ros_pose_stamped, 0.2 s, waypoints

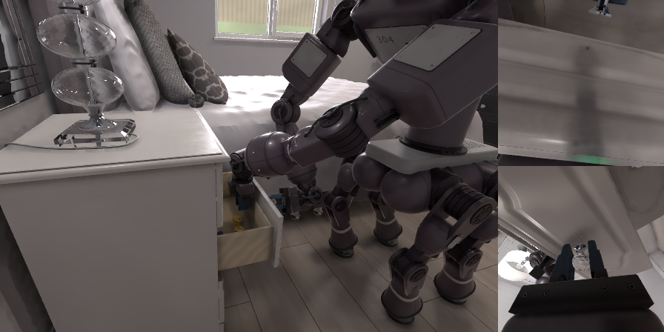R 546 -149 69, 100 1 0, 0 50 -87, 25. L 658 -147 84, -3 -5 -100, 0 100 -5, 23. Camera 895 590 590, -30 -86 -42, -95 31 3
right_pose: {position: {x: 0.5459, y: -0.1491, z: 0.0688}, orientation: {x: -0.354, y: 0.610, z: -0.352, w: 0.615}}
right_gripper: {position: 0.0250}
left_pose: {position: {x: 0.6581, y: -0.1468, z: 0.0844}, orientation: {x: 0.000, y: -0.999, z: 0.027, w: 0.016}}
left_gripper: {position: 0.0225}

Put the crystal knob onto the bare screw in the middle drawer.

right_pose: {position: {x: 0.5550, y: -0.1509, z: 0.0667}, orientation: {x: -0.355, y: 0.612, z: -0.351, w: 0.613}}
right_gripper: {position: 0.0000}
left_pose: {position: {x: 0.6495, y: -0.1488, z: 0.0738}, orientation: {x: -0.004, y: -1.000, z: 0.025, w: 0.017}}
